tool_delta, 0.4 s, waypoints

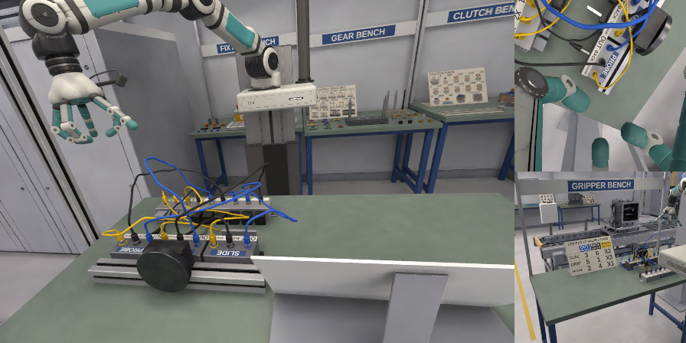R -397 118 542, 11 99 -8, -56 0 -83, 43, tips 0 -29 133, 113 -37 128, 17 24 133, -17 24 132, -113 -36 129. Base. Camera 473, -4 41 91, 99 11 0

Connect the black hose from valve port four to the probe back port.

R471419487500500500511t500494505i500500500m504505505r496505505l500500500 B500500500
